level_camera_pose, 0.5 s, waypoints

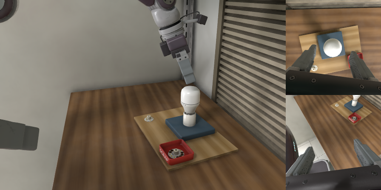R -199 167 253, 25 63 73, 97 -13 -22, 94. L 123 232 664, 34 94 0, -2 1 -100, 79. Camera 434, -2 41 91, 100 4 0
R450542313525563573597487478094 L531558416534594500498501400079

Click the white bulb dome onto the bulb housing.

L522552416534594500498500400094
